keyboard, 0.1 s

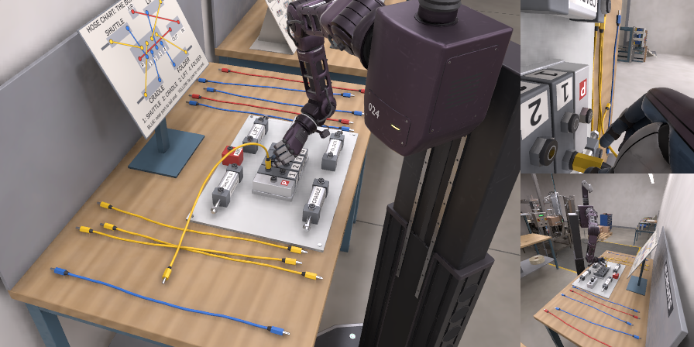R 36 885 1128, -77 64 -1, -5 -7 -100, 13, tips 13 21 105, 13 57 105, 5 37 62, -8 34 55, -18 32 50. Base. Camera 1839, 0 64 77, 100 1 0

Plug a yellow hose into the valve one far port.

> a4 r2
